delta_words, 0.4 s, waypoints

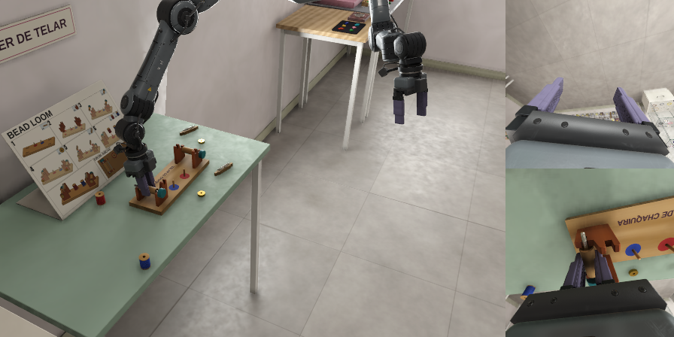R -319 888 1166, 16 98 -7, 40 0 92, 21. L 489 651 1238, 14 96 -24, 81 3 58, 94. Base. Camera 952, 1 57 82, 100 -1 0

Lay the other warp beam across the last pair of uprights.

R down 2 tipaway 0 close 21 L right 0 B500500500
